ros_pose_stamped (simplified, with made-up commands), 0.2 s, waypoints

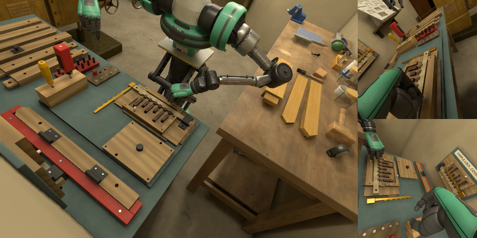R 417 -209 1069, 0 1 -100, 64 77 1, 9, tips 15 30 124, 16 64 126, 6 43 74, -10 40 66, -22 39 59. L 335 158 880, 9 -13 -99, -50 85 -16, 0, tips 21 -43 81, 18 -43 123, 6 -43 74, -10 -40 66, -23 -39 60. Base. Camera 907 410 1515, -61 -20 -77, -54 82 21
right_pose: {position: {x: 0.4166, y: -0.2085, z: 1.0693}, orientation: {x: -0.342, y: -0.940, z: -0.005, w: 0.002}}
right_gripper: {position: 0.0086}
right_thumb: {thumb_x: 0.0152, thumb_y: 0.0298, thumb_z: 0.1241}
right_index: {index_x: 0.0158, index_y: 0.0637, index_z: 0.1258}
right_middle: {middle_x: 0.0058, middle_y: 0.0431, middle_z: 0.0743}
right_ring: {ring_x: -0.0100, ring_y: 0.0399, ring_z: 0.0659}
right_little: {little_x: -0.0216, little_y: 0.0386, little_z: 0.0594}
left_pose: {position: {x: 0.3354, y: 0.1581, z: 0.8805}, orientation: {x: -0.259, y: 0.962, z: -0.076, w: 0.028}}
left_gripper: {position: 0.0000}
left_thumb: {thumb_x: 0.0211, thumb_y: -0.0431, thumb_z: 0.0805}
left_index: {index_x: 0.0182, index_y: -0.0434, index_z: 0.1229}
left_middle: {middle_x: 0.0063, middle_y: -0.0433, middle_z: 0.0740}
left_ring: {ring_x: -0.0102, ring_y: -0.0399, ring_z: 0.0664}
left_little: {little_x: -0.0227, little_y: -0.0391, little_z: 0.0600}
base: {forward: 0.0000, left: 0.0000, turn_left: 0.000}

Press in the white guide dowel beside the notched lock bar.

right_pose: {position: {x: 0.4179, y: -0.2072, z: 1.0693}, orientation: {x: -0.342, y: -0.940, z: -0.004, w: 0.002}}
right_gripper: {position: 0.0088}
right_thumb: {thumb_x: 0.0159, thumb_y: 0.0301, thumb_z: 0.1240}
right_index: {index_x: 0.0157, index_y: 0.0637, index_z: 0.1258}
right_middle: {middle_x: 0.0057, middle_y: 0.0432, middle_z: 0.0744}
right_ring: {ring_x: -0.0100, ring_y: 0.0398, ring_z: 0.0659}
right_little: {little_x: -0.0213, little_y: 0.0386, little_z: 0.0594}
left_pose: {position: {x: 0.3324, y: 0.1613, z: 0.8752}, orientation: {x: -0.259, y: 0.963, z: -0.070, w: 0.021}}
left_thumb: {thumb_x: 0.0212, thumb_y: -0.0444, thumb_z: 0.0803}
left_index: {index_x: 0.0186, index_y: -0.0409, index_z: 0.1217}
left_middle: {middle_x: 0.0061, middle_y: -0.0429, middle_z: 0.0746}
left_ring: {ring_x: -0.0107, ring_y: -0.0399, ring_z: 0.0672}
left_little: {little_x: -0.0226, little_y: -0.0391, little_z: 0.0599}
base: {forward: 0.0000, left: 0.0001, turn_left: 0.000}
